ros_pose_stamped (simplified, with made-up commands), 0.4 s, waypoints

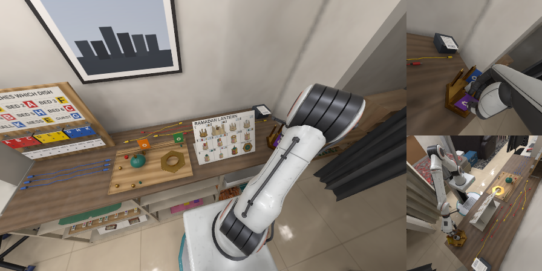R 457 -534 916, 3 -3 -100, 55 -83 5, 16, tips 21 48 176, 33 85 178, 9 85 178, -14 56 90, -31 56 82. Base. Head -15 48. Camera 17 134 1597, 65 -17 -74, -26 -97 0
pose: {position: {x: 0.4567, y: -0.5340, z: 0.9158}, orientation: {x: 0.957, y: 0.289, z: 0.010, w: 0.021}}
gripper: {position: 0.0156}
thumb: {thumb_x: 0.0214, thumb_y: 0.0477, thumb_z: 0.1764}
index: {index_x: 0.0334, index_y: 0.0847, index_z: 0.1777}
middle: {middle_x: 0.0087, middle_y: 0.0845, middle_z: 0.1775}
ring: {ring_x: -0.0137, ring_y: 0.0561, ring_z: 0.0896}
little: {little_x: -0.0309, little_y: 0.0557, little_z: 0.0821}
base: {forward: 0.0000, left: 0.0000, turn_left: 0.000}
head: {pan: -0.260, tilt: 0.837}

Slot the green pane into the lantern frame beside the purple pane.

pose: {position: {x: 0.4572, y: -0.5338, z: 0.9752}, orientation: {x: 0.957, y: 0.289, z: 0.010, w: 0.021}}
gripper: {position: 0.0157}
thumb: {thumb_x: 0.0215, thumb_y: 0.0476, thumb_z: 0.1765}
index: {index_x: 0.0334, index_y: 0.0848, index_z: 0.1777}
middle: {middle_x: 0.0087, middle_y: 0.0853, middle_z: 0.1775}
ring: {ring_x: -0.0143, ring_y: 0.0574, ring_z: 0.0935}
little: {little_x: -0.0299, little_y: 0.0557, little_z: 0.0840}
head: {pan: -0.261, tilt: 0.837}
